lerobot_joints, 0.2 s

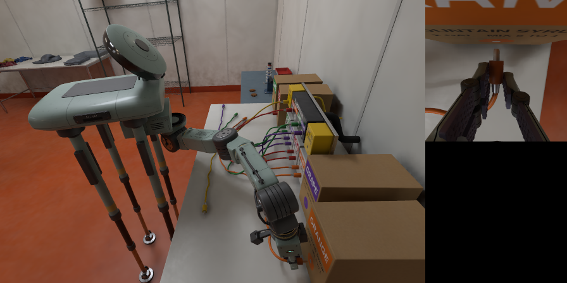R joints 48 109 93 42 -91 -99 -76, 520 -640 67, 24 -5 -97, -21 -98 0, 16. Torso joints 543. Base. Camera 302 -917 682, 9 82 -56, 98 -16 -8
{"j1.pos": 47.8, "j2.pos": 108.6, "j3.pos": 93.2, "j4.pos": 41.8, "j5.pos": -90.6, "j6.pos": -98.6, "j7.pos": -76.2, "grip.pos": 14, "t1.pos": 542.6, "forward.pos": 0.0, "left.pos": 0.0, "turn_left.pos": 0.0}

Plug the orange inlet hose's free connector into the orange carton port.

{"j1.pos": 48.8, "j2.pos": 108.3, "j3.pos": 93.4, "j4.pos": 38.8, "j5.pos": -90.1, "j6.pos": -98.6, "j7.pos": -74.5, "grip.pos": 0, "t1.pos": 542.6, "forward.pos": 0.2, "left.pos": -0.1, "turn_left.pos": 0.0}
